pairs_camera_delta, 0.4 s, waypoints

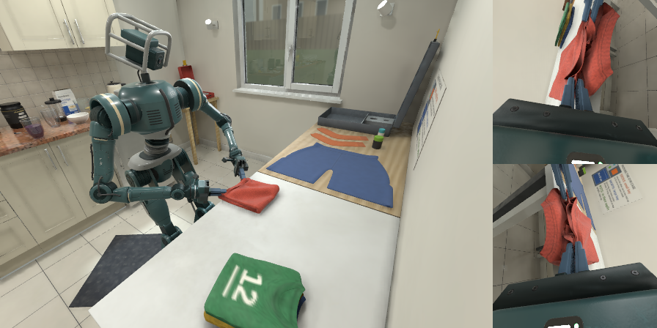R -108 135 1052, 97 4 25, 19 -76 -62, 4. L -16 77 1148, 22 64 -73, -19 77 61, 5. Base. Camera 1460, -3 -87 -49

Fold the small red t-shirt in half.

R: position x=-8 y=-2 z=+6 rotation rx=-0.1 ry=+0.1 rz=-0.1 grip=-4 | L: position x=-14 y=-5 z=+13 grip=+2 | base forward=+0 left=+0 turn_left=+0.0
